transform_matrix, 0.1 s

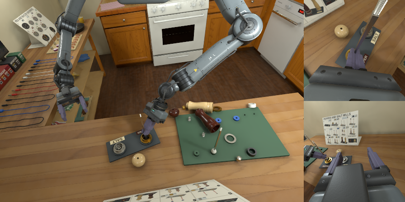R 580 -171 186, 70 69 -18, 70 -71 0, 78. L 526 113 64, 61 -36 -70, -51 -86 0, 4. Base. Camera 898 328 686, -64 -28 -71, -29 95 -11
right matrix: 0.125 0.702 0.701 0.580 0.124 -0.712 0.691 -0.171 0.984 0.000 -0.176 0.186; gripper: 0.078
left matrix: 0.604 -0.512 0.610 0.526 -0.361 -0.859 -0.363 0.113 0.710 -0.001 -0.704 0.064; gripper: 0.004
base: 0.000 0.000 0.000

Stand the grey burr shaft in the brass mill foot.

right matrix: 0.124 0.703 0.701 0.580 0.126 -0.711 0.692 -0.171 0.984 0.003 -0.176 0.187
left matrix: 0.604 -0.512 0.611 0.526 -0.360 -0.859 -0.364 0.113 0.711 -0.001 -0.703 0.061; gripper: 0.000
